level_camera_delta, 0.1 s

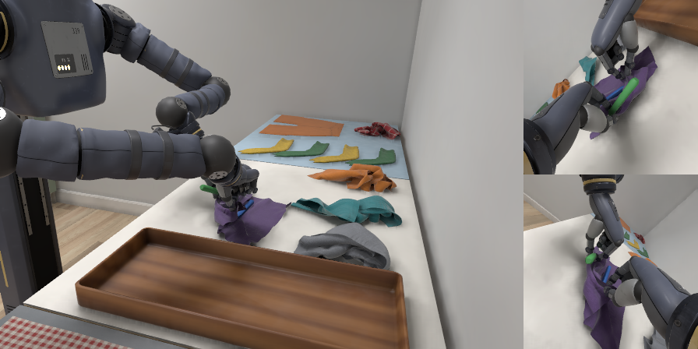R -49 354 769, 7 96 27, 23 -28 93, 0, tips 17 43 122, 17 57 125, 7 45 63, -10 43 56, -22 42 51. L -90 365 857, 10 99 2, -95 9 30, 0, tips 15 -40 124, 16 -54 125, 6 -45 64, -10 -43 57, -22 -41 51. Base. Camera 401, 1 34 94, 100 -4 0

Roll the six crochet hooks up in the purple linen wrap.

R497501501t500510496i502484493m500500500r500500500l500500500 L497502500502512499500t500493498i501507498m500500500r500500499l500500500 B500500500
